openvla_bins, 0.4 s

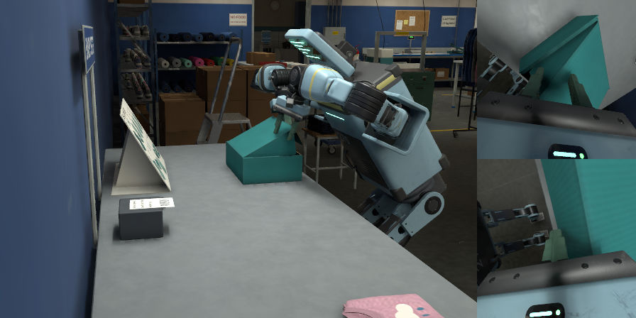R 194 -115 1980, 11 99 -12, -98 8 -18, 0. L 156 -88 1772, -28 88 38, -81 -43 40, 46. Base. Camera 515, 0 -97 -24

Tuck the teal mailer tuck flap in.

127 128 128 128 128 128 0 127 126 127 129 128 128 107 128 128 128
